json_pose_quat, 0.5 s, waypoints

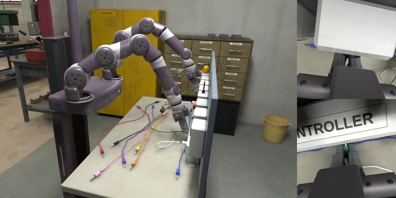R 551 -23 56, 39 -1 -92, -1 -100 1, 13. L 577 241 200, 38 0 -92, -1 -100 0, 13. Base. Camera 615 -1035 591, -24 91 -35, 96 26 2
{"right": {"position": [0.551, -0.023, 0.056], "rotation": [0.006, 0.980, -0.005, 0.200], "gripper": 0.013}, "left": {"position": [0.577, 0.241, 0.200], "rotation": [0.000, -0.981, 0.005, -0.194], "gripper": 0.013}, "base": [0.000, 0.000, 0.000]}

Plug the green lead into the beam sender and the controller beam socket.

{"right": {"position": [0.570, -0.023, 0.053], "rotation": [0.005, 0.977, -0.008, 0.213], "gripper": 0.000}, "left": {"position": [0.595, 0.241, 0.201], "rotation": [0.001, -0.977, 0.007, -0.215], "gripper": 0.000}}
